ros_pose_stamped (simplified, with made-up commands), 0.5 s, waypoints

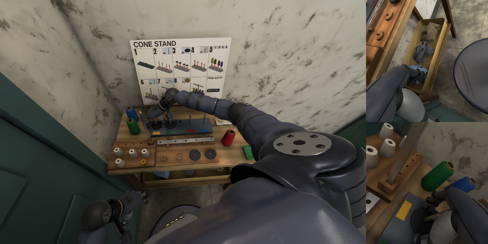R 587 -164 38, 0 0 -100, 48 88 0, 54, tips 15 11 124, 24 80 126, 6 80 125, -10 42 56, -22 42 51. L 267 97 -22, -13 25 -96, -34 90 28, 96, tips 15 12 123, 21 -106 124, 4 -106 125, -13 -107 122, -28 -104 102. Base. Head -33 52. Camera 113 -40 662, 52 -33 -79, -54 -84 0
right_pose: {position: {x: 0.5874, y: -0.1640, z: 0.0381}, orientation: {x: -0.247, y: -0.969, z: 0.001, w: 0.000}}
right_gripper: {position: 0.0541}
right_thumb: {thumb_x: 0.0152, thumb_y: 0.0108, thumb_z: 0.1243}
right_index: {index_x: 0.0241, index_y: 0.0800, index_z: 0.1255}
right_middle: {middle_x: 0.0062, middle_y: 0.0798, middle_z: 0.1254}
right_ring: {ring_x: -0.0099, ring_y: 0.0421, ring_z: 0.0562}
right_little: {little_x: -0.0218, little_y: 0.0416, little_z: 0.0508}
left_pose: {position: {x: 0.2674, y: 0.0969, z: -0.0218}, orientation: {x: 0.179, y: -0.974, z: -0.136, w: 0.040}}
left_gripper: {position: 0.0960}
left_thumb: {thumb_x: 0.0150, thumb_y: 0.0120, thumb_z: 0.1231}
left_index: {index_x: 0.0211, index_y: -0.1057, index_z: 0.1242}
left_middle: {middle_x: 0.0040, middle_y: -0.1062, middle_z: 0.1253}
left_ring: {ring_x: -0.0126, ring_y: -0.1069, ring_z: 0.1215}
left_little: {little_x: -0.0281, little_y: -0.1044, little_z: 0.1022}
base: {forward: 0.0000, left: 0.0000, turn_left: 0.000}
head: {pan: -0.569, tilt: 0.909}

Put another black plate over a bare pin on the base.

right_pose: {position: {x: 0.5732, y: -0.1615, z: 0.1235}, orientation: {x: -0.290, y: -0.957, z: 0.001, w: -0.001}}
right_gripper: {position: 0.0663}
right_thumb: {thumb_x: 0.0152, thumb_y: 0.0058, thumb_z: 0.1243}
right_index: {index_x: 0.0241, index_y: 0.0870, index_z: 0.1255}
right_middle: {middle_x: 0.0062, middle_y: 0.0878, middle_z: 0.1254}
right_ring: {ring_x: -0.0098, ring_y: 0.0407, ring_z: 0.0641}
right_little: {little_x: -0.0220, little_y: 0.0406, little_z: 0.0566}
left_pose: {position: {x: 0.2674, y: 0.0970, z: -0.0216}, orientation: {x: 0.179, y: -0.974, z: -0.136, w: 0.040}}
head: {pan: -0.566, tilt: 0.910}
